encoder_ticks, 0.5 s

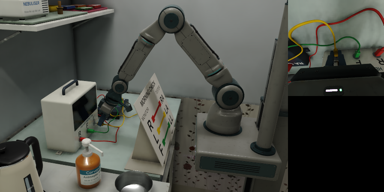R joints -6 35 -4 115 -9 4 14, 614 18 50, 44 -2 -90, 4 100 -1, 13. Torso joints 453. Base. Camera 217 1084 645, 16 -91 -38, -98 -19 2
1979,2443,2004,3359,1950,2093,2206,13,453,0,0,2048

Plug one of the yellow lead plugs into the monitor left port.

1989,2458,2012,3328,1950,2109,2202,0,453,0,0,2048
